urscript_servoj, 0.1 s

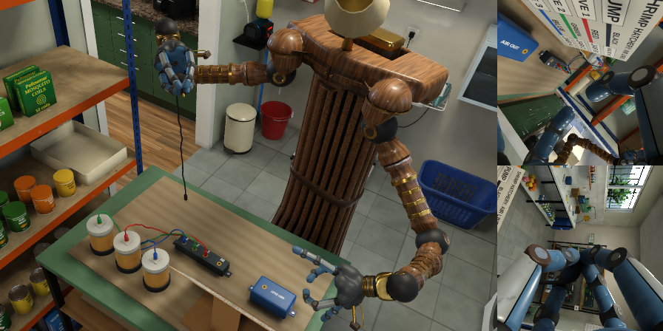R joints 55 74 -43 115 104 -61 39, 674 -141 723, 44 88 -20, 70 -20 69, 7, tips 0 -15 178, 13 0 179, 1 12 179, -14 -1 179. L joints 88 50 -68 104 104 -82 -149, 629 414 292, 40 -77 -50, 90 43 5, 28, tips 0 24 163, 146 0 158, 0 -24 163, -146 0 157. Torso joints 440. Base. Camera 1339 731 1364, -58 -50 -65, -71 69 11
servoj([0.9567, 1.2977, -0.7425, 1.9989, 1.8130, -1.0634, 0.6769]) # right
rq_move(245) # right
set_thumb([0.000, -0.015, 0.178]) # right
set_index([0.013, 0.000, 0.179]) # right
set_middle([0.001, 0.012, 0.179]) # right
set_ring([-0.014, -0.001, 0.179]) # right
servoj([1.5390, 0.8701, -1.1932, 1.8137, 1.8109, -1.4364, -2.5945]) # left
rq_move(218) # left
set_thumb([0.000, 0.024, 0.163]) # left
set_index([0.146, 0.000, 0.158]) # left
set_middle([0.000, -0.024, 0.163]) # left
set_ring([-0.146, 0.000, 0.157]) # left
set_torso([0.440])
set_base([0.000, 0.000, 0.0000])

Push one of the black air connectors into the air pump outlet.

rq_move(255) # right
set_thumb([0.000, 0.004, 0.167]) # right
set_index([-0.014, -0.001, 0.161]) # right
set_middle([0.002, -0.014, 0.162]) # right
set_ring([0.014, 0.001, 0.158]) # right
set_base([0.000, 0.000, 0.0002])
